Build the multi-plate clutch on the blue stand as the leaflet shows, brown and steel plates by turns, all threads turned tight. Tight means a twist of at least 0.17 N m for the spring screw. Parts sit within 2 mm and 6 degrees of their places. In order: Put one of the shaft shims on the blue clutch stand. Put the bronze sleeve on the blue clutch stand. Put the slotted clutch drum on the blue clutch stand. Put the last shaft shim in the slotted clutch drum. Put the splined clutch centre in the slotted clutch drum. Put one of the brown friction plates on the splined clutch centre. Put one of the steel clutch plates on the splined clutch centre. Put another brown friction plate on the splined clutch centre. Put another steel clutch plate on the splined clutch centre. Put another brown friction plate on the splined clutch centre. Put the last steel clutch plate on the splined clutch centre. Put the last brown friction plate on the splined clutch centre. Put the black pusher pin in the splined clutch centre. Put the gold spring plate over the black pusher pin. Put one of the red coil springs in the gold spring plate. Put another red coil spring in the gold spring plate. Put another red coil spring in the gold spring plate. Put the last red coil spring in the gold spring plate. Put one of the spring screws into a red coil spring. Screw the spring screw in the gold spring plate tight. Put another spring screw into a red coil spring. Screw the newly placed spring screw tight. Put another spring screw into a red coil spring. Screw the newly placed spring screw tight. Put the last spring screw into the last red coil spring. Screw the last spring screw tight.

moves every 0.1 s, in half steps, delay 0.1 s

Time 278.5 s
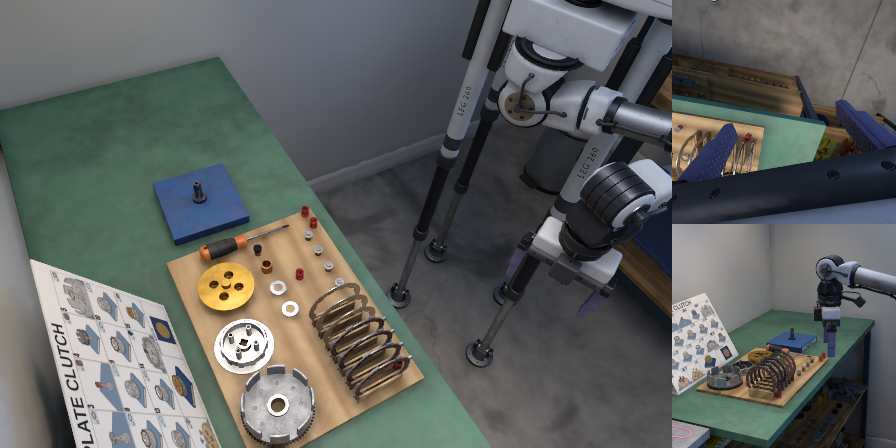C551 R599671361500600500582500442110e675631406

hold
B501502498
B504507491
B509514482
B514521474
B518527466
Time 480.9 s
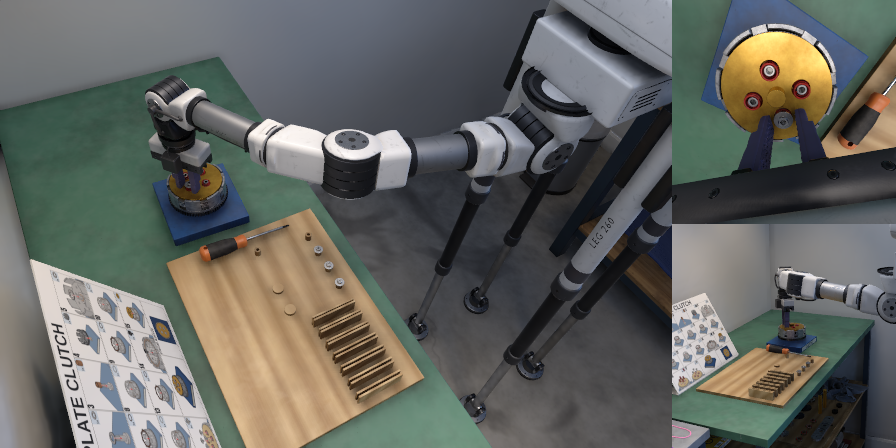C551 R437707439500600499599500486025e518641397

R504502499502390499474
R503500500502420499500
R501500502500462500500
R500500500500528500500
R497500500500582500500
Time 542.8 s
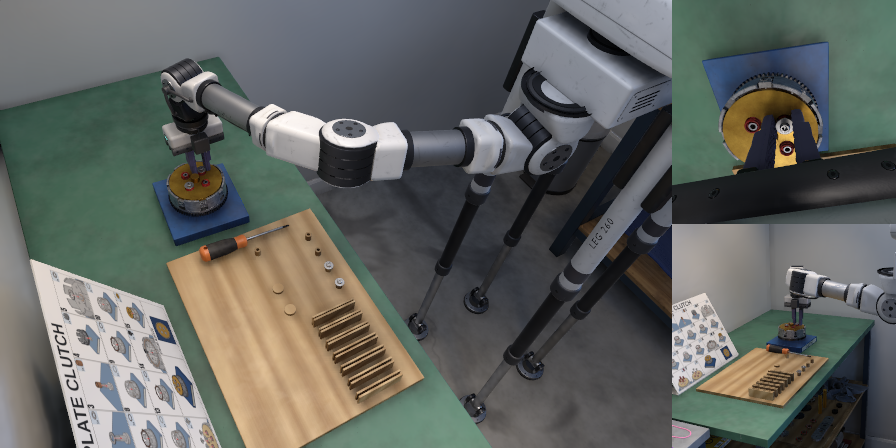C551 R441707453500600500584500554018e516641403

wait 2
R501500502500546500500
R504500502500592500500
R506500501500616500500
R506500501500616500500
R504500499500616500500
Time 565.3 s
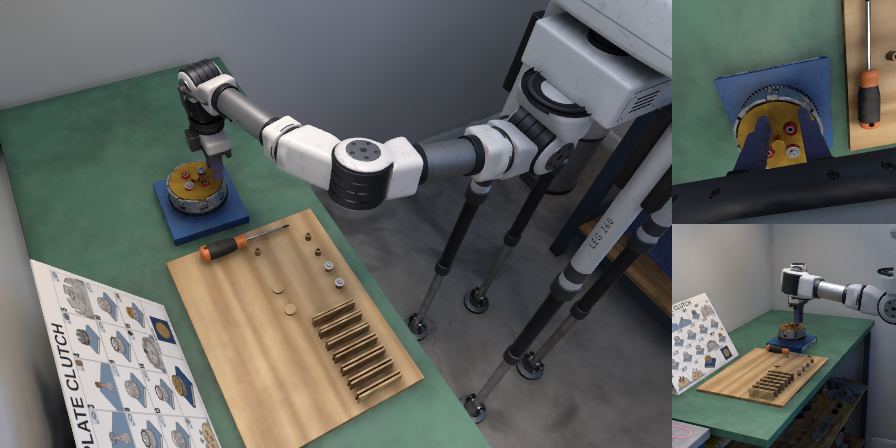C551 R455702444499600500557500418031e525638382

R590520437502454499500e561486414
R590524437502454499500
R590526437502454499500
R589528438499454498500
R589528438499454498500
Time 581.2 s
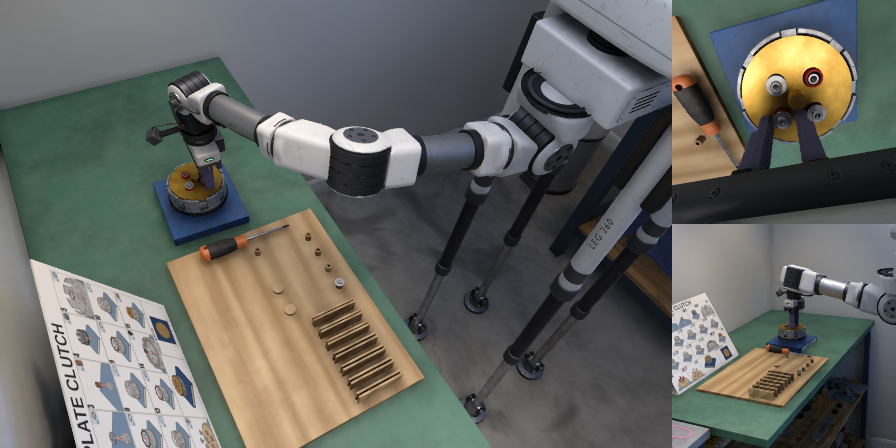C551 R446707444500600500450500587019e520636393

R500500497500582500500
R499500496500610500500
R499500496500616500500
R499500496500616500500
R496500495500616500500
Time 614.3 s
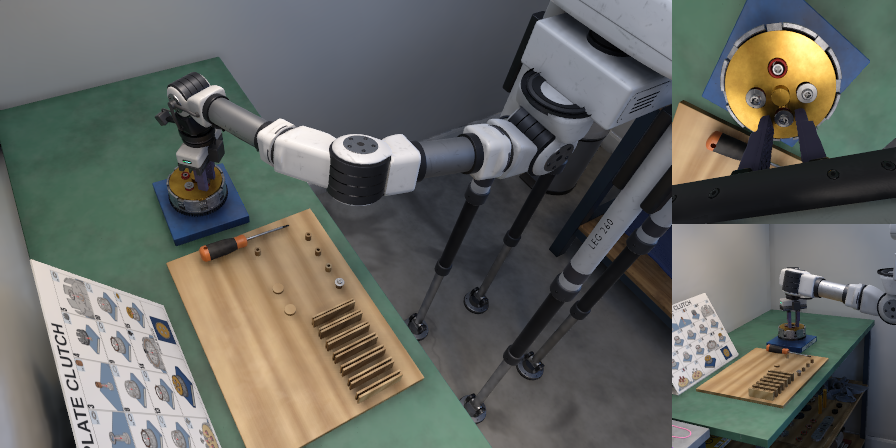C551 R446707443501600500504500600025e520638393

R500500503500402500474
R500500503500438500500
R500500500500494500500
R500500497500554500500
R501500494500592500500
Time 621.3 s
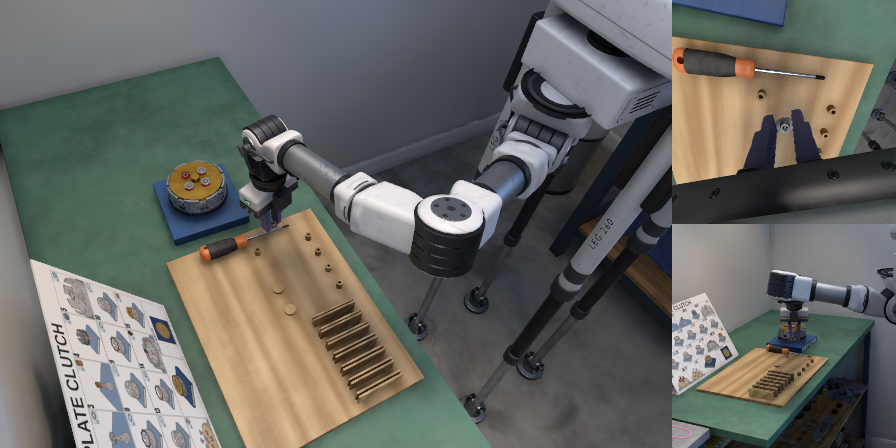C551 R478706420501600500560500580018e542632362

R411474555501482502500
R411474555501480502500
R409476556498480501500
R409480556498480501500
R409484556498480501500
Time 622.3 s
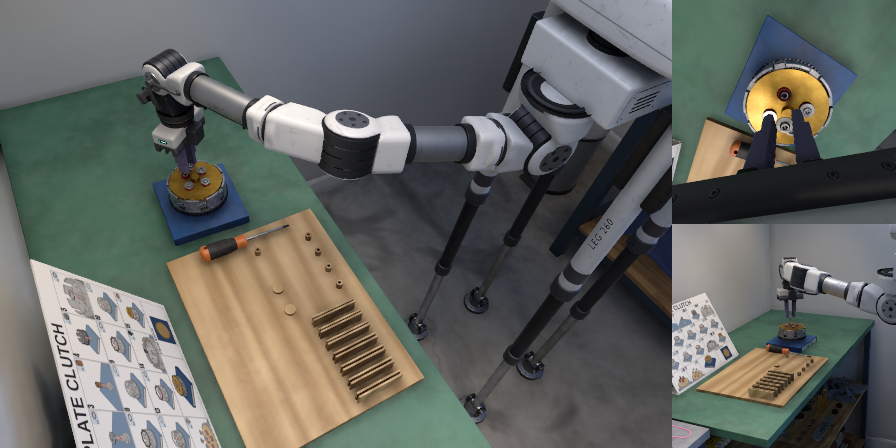C551 R435699447501600501531499595018e515638408

R491506502
R500502497501500502500
hold
R500500500
hold
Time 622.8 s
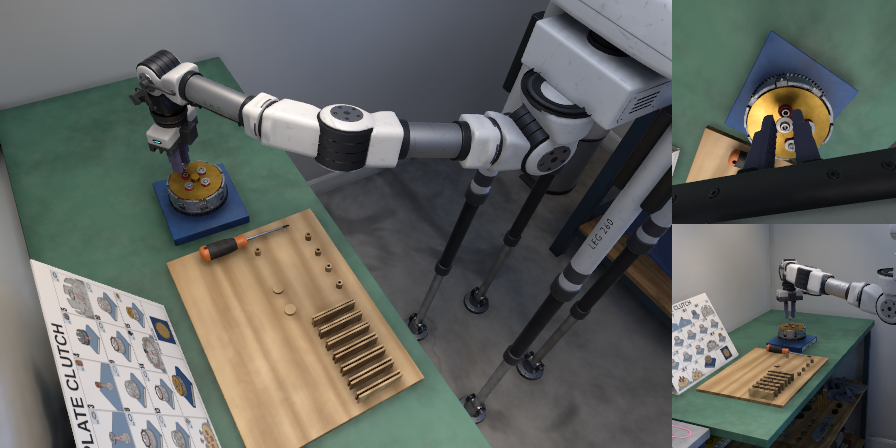C551 R433701448500600500530500595018e515639409

hold
hold
R500502500
R501504502
R501508502
R500510500
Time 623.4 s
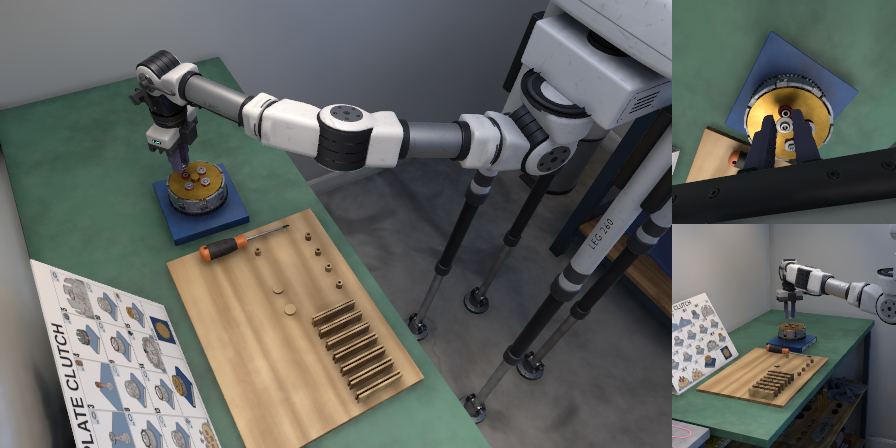C551 R433701448500600500530500595018e515639409

R500510500
R500510500
R500510500
R500510500
R500510500
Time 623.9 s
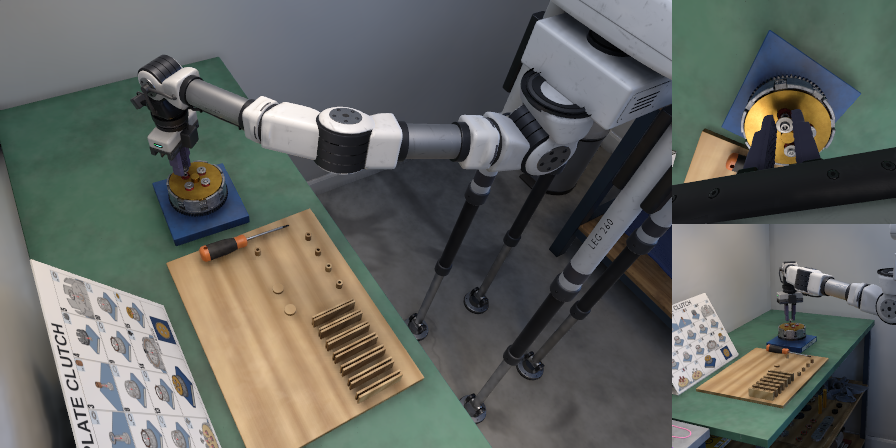C551 R433704448500600500530500595018e514640409

R500512500
R500512500
R500510500
R500506500
R500504500
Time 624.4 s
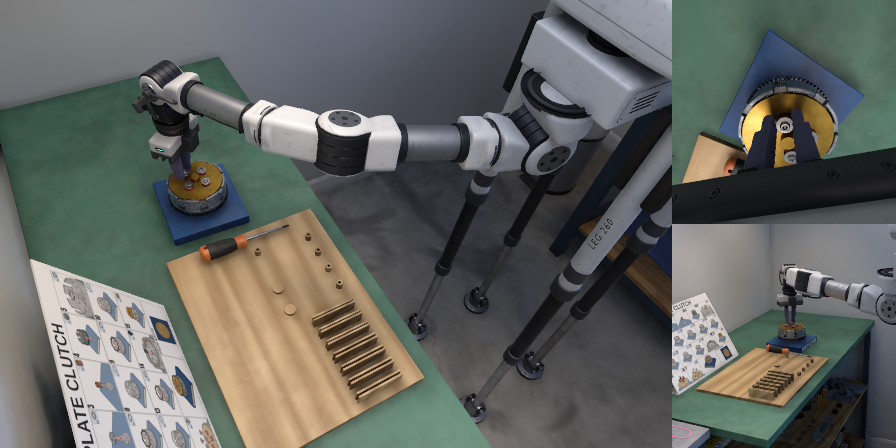C551 R433706448500600500530500595018e514641409

hold
R500500500
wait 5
R501500502500544500500
R503500503500588500500
R503500503500608500500
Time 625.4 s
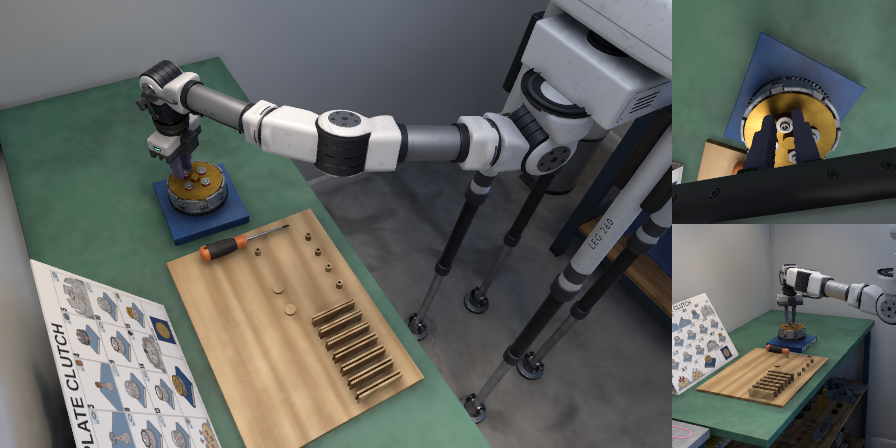C551 R433706449500600500557500582018e514642409

R503500503499604498510
R501500502500576500507
R501500502500536500500
R499502498500472500500
R497502497500418500500
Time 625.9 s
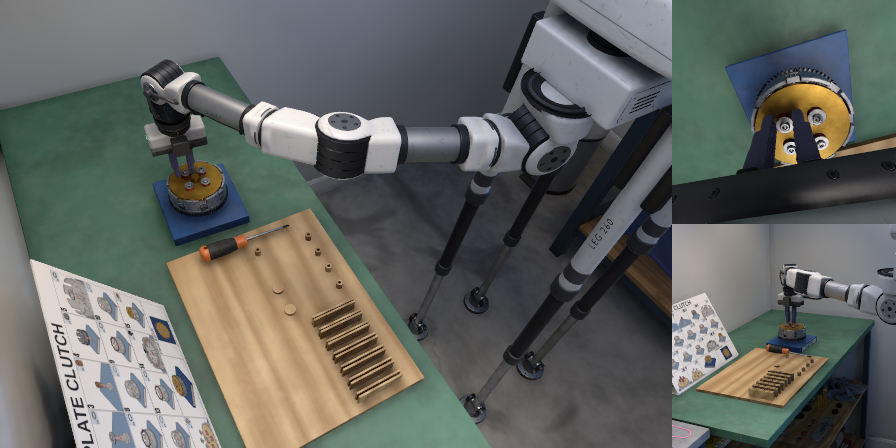C551 R433706449500600500590500544026e514642409

R497500497500388500500
R497500497500384500500
R497502497500384500500
R499502496500384500500
R499502496500384500500
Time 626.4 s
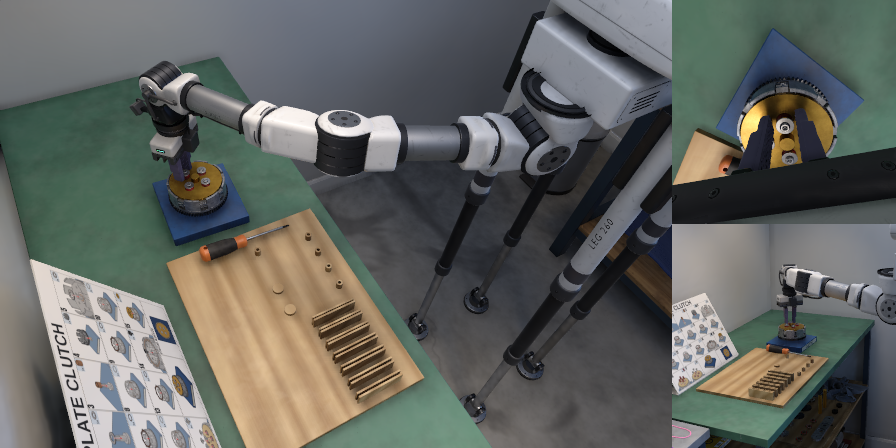C551 R433707448500600500504500600025e514642410

R502500496500390500474
R503500497500420500500
R502500499500462500500
R498500501500526500500
R497500503500582500500
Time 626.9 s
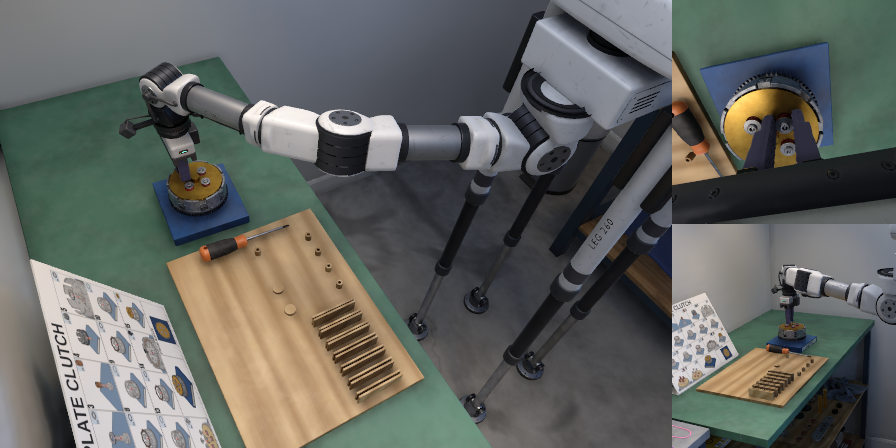C551 R433707448500600500451500587019e515641409

R498500504500610500500
R498500504500616500500
R499500506500618500500
R501500504501618502500
R501500504501618502500
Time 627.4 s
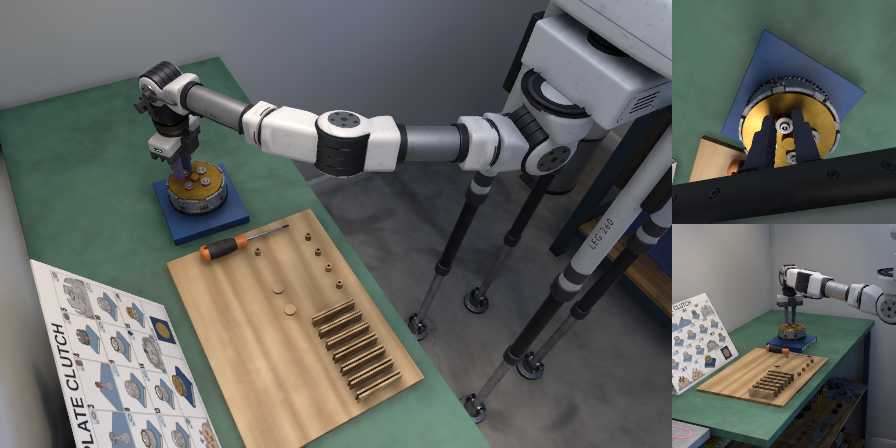C551 R433707449501600500554500584018e514642409

R501500504500610500510
R501500504500580500507
R500500503500538500500
R498500501500474500500
R497500500500418500500
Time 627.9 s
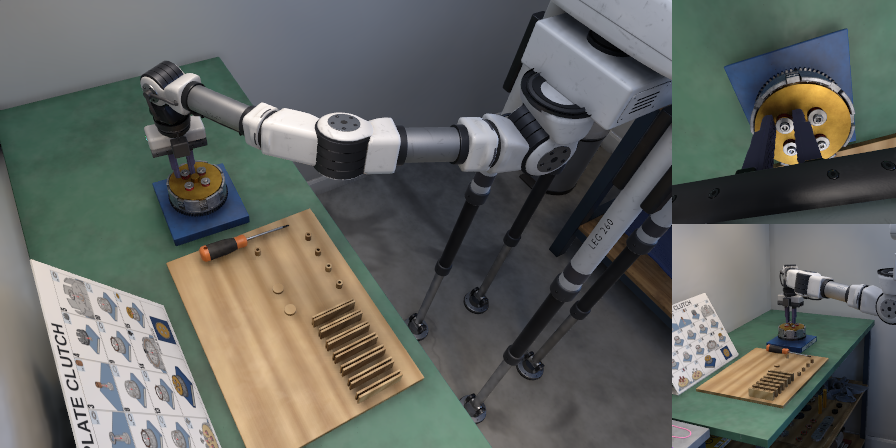C551 R433707449501600500587499549028e514643410

R496502495500388500500
R498502494500382500500
R499502496500384500500
R500500497500384500500
R500500497500384500500
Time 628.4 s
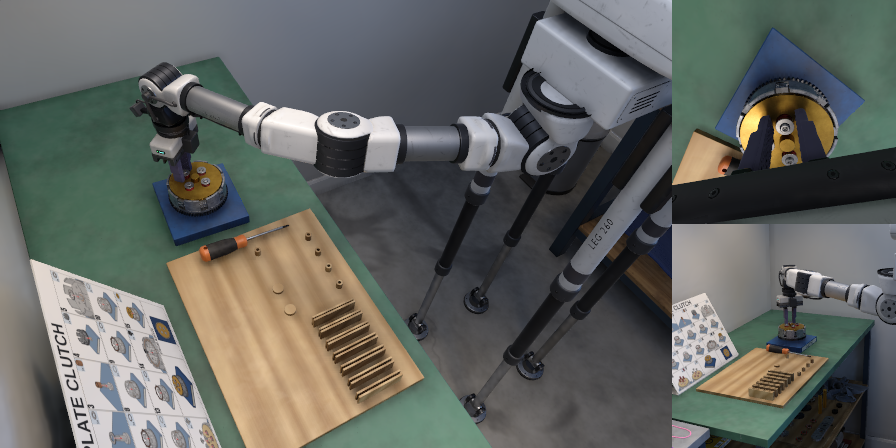C551 R433707448501600500504500600025e514642410

R501500494498390501474
R502502496500420500500
R502502499500462500500
R498502501500526500500
R498502504500582500500
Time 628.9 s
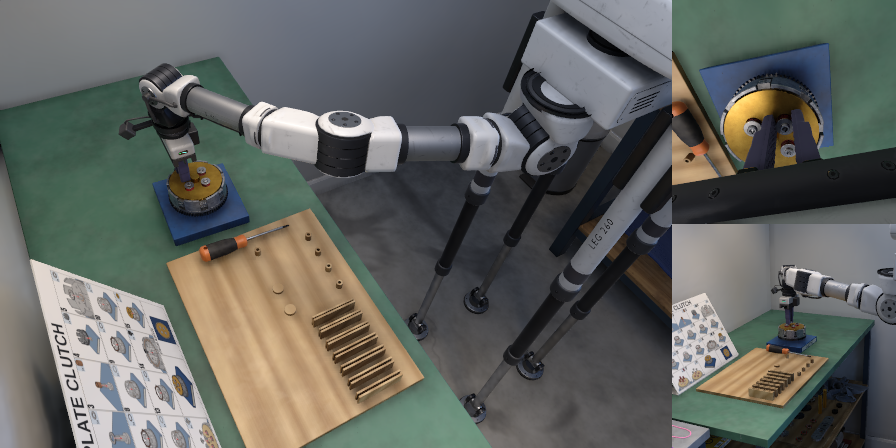C551 R433707448500600500457500590018e514642409

R499502506500612500500
R501502504500616500500
R501500504500616500500
R501500504500616500500
R503500503500616500500
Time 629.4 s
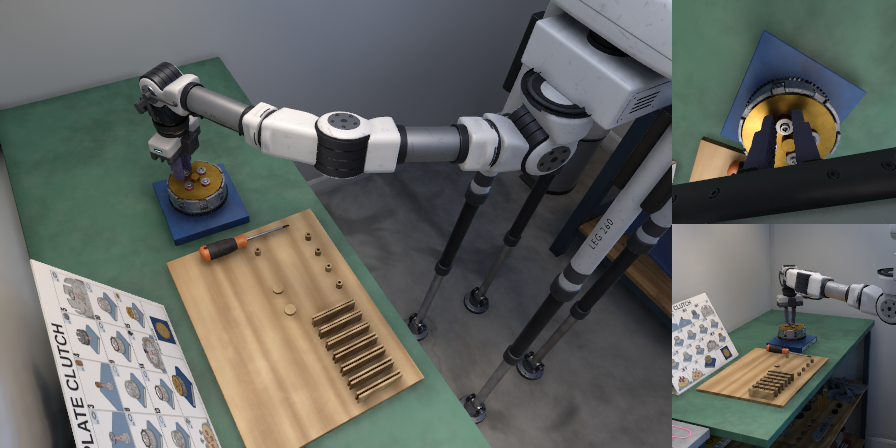C551 R433707449500600500545500590018e514643410

R503500503500610500510
R501502502500580500507
R501502502498538501500
R499502498500474500500
R497500497500418500500
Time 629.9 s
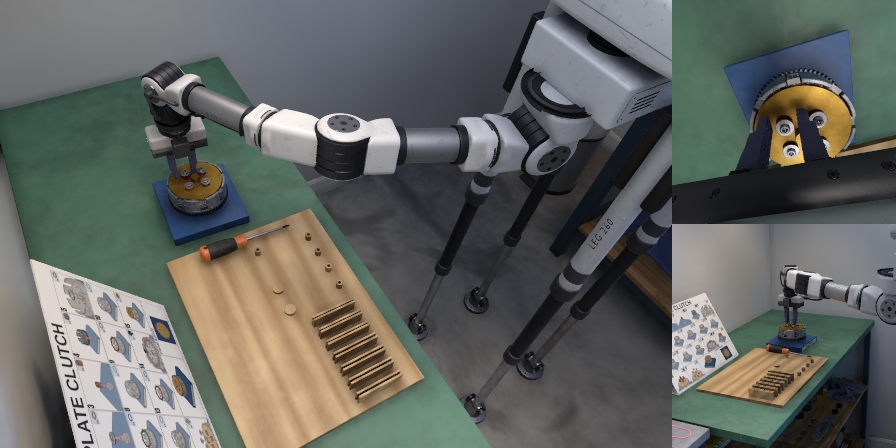C551 R433708449500600500587500550028e514643409

R497500497500388500500
R497500497500384500500
R497500497500384500500
R499498496500384500500
R500498497500384500500
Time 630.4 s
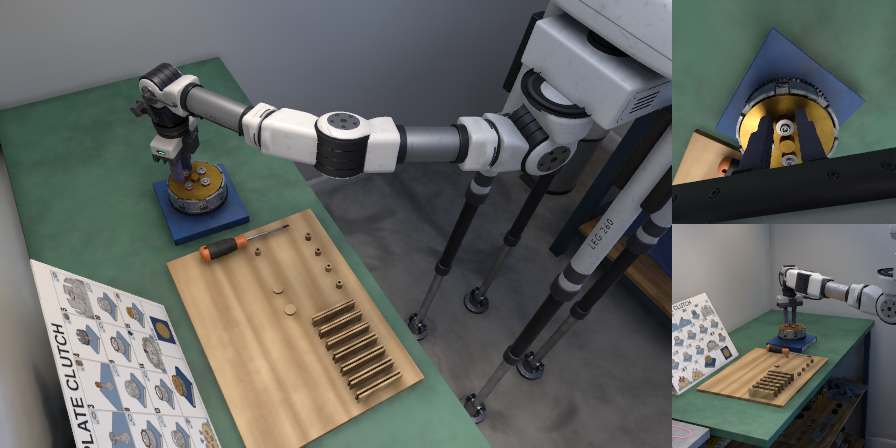C551 R433708448501600500504500600025e514643410

R501500494500390500474
R500502497500420500500
R500500497500454500500
R502500499500480500500
hold
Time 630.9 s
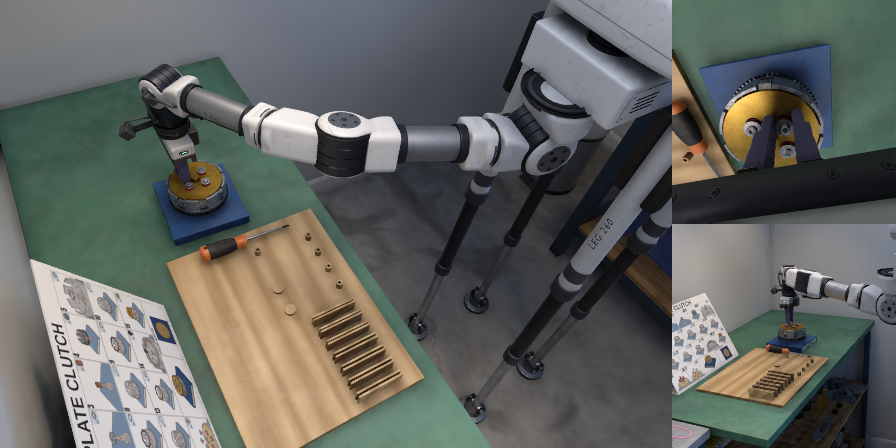C551 R433707447500600500446500584019e514642409

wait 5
R503500500
hold
hold
R501500502500546500500
R501500504500592500500
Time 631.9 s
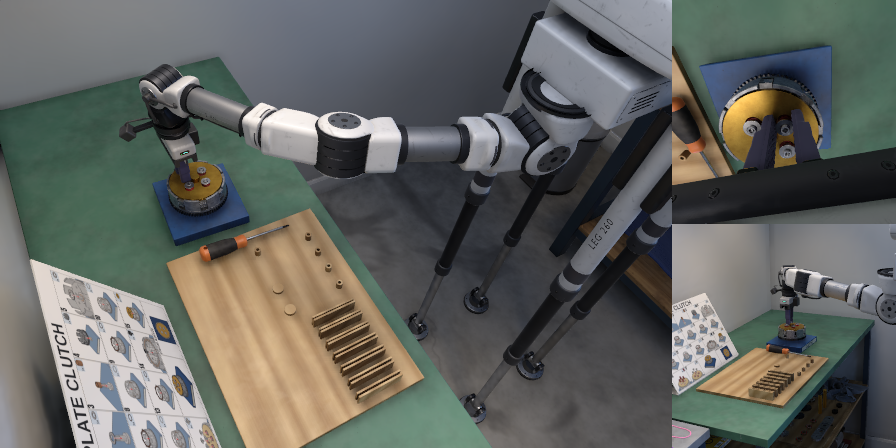C551 R433707447500600500448500585018e515642409

R501500504500616500500
R502500506499618498500
R502500506500618500500
R504500505500618500500
R504500505500618500500
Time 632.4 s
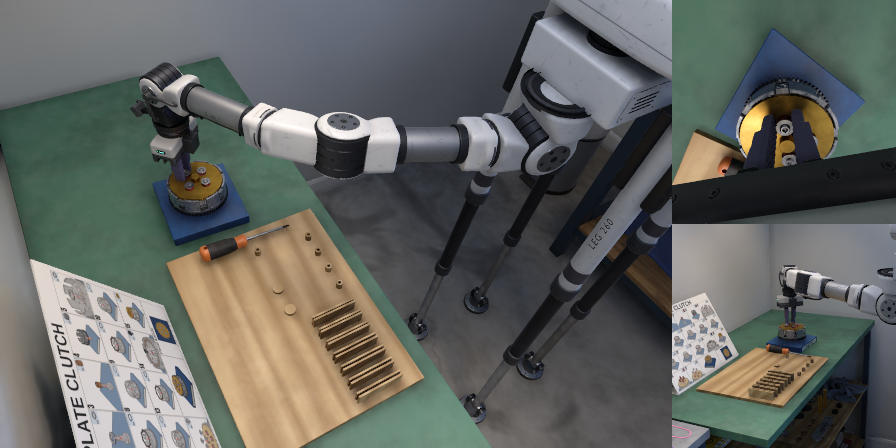C551 R433708449500600500544500590018e514643409

R504500502500612500510
R504498502500582500507
R503498500500538500500
R500500500500474500500
R499500498500418500500
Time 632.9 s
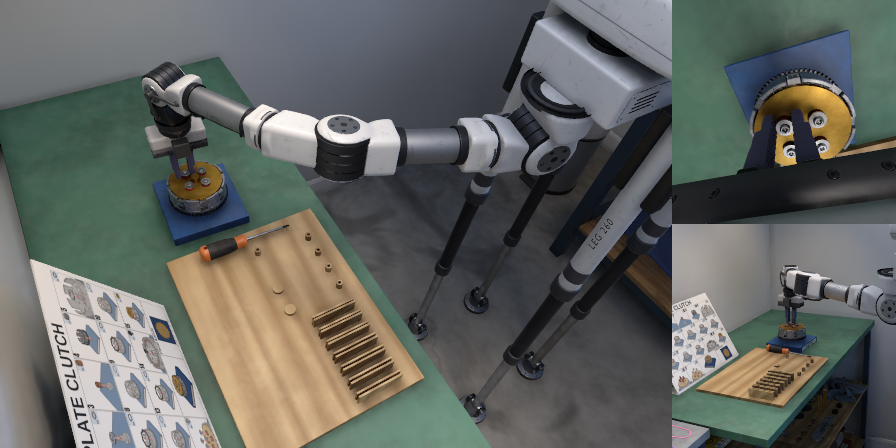C551 R433708449500600500590500544022e514644409

R497500497500390500500
R497500497500384500500
R497500497500382500500
R499498496500382500500
R501500494500384500500
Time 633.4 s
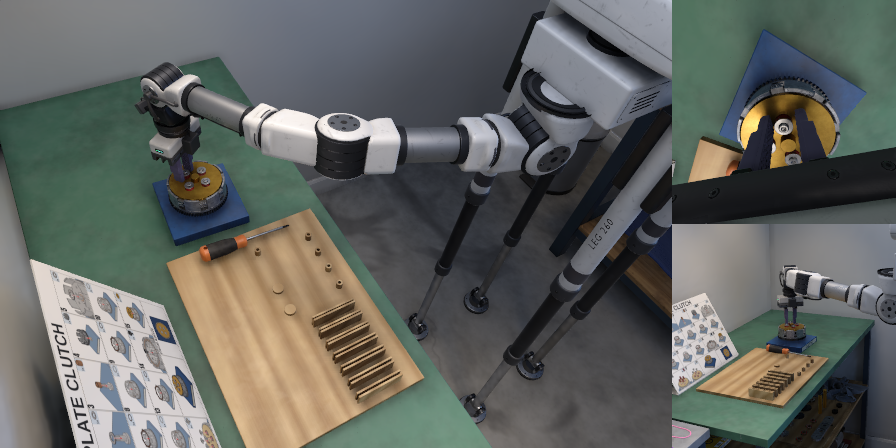C551 R433708448500600500514500599025e514643409

R501500494500390500474e502488499
R500500497500420500500
R500498500500462500500
R500500500500528500500
R498500501500582500500
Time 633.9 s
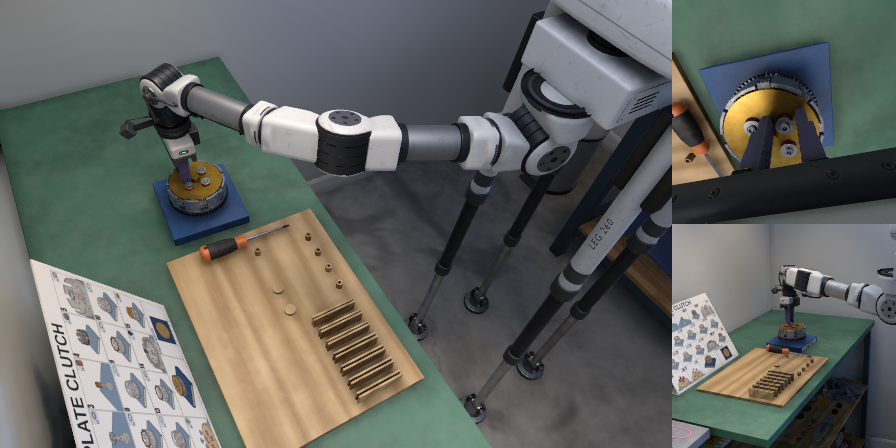C551 R433707448500600500451500587025e515641409

R500502503500610500500
R499500506500616500500
R501500504500616500500
R501500504500616500500
R501500504500618500500
